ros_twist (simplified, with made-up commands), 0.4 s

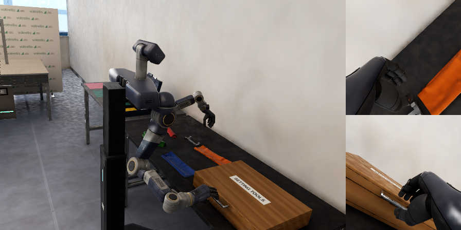R 242 -471 958, 75 4 -66, 66 3 75, 24, tips 15 27 124, 21 66 126, 4 67 125, -12 66 122, -28 69 109. L 612 149 1044, -9 -1 -100, -99 8 9, 28, tips 15 -25 124, 21 -69 125, 4 -68 125, -12 -69 122, -28 -71 109. Base. Camera -475 -1376 1799, 43 83 -35, 90 -43 8

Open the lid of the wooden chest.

right_twist: {linear: {x: 0.042, y: 0.003, z: -0.032}, angular: {x: -0.01, y: 0.02, z: 0.02}}
right_gripper: {position: 0.024}
right_thumb: {thumb_x: 0.000, thumb_y: 0.000, thumb_z: 0.000}
right_index: {index_x: 0.000, index_y: 0.000, index_z: 0.000}
right_middle: {middle_x: 0.000, middle_y: 0.000, middle_z: 0.000}
right_ring: {ring_x: 0.000, ring_y: 0.000, ring_z: 0.000}
right_little: {little_x: 0.000, little_y: 0.000, little_z: 0.000}
left_twist: {linear: {x: 0.000, y: 0.000, z: 0.000}, angular: {x: 0.00, y: 0.00, z: 0.00}}
left_gripper: {position: 0.028}
left_thumb: {thumb_x: 0.000, thumb_y: 0.000, thumb_z: 0.000}
left_index: {index_x: 0.000, index_y: 0.000, index_z: 0.000}
left_middle: {middle_x: 0.000, middle_y: 0.000, middle_z: 0.000}
left_ring: {ring_x: 0.000, ring_y: 0.000, ring_z: 0.000}
left_little: {little_x: 0.000, little_y: 0.000, little_z: 0.000}
cmd_vel: {linear: {x: 0.000, y: 0.000}, angular: {z: 0.000}}
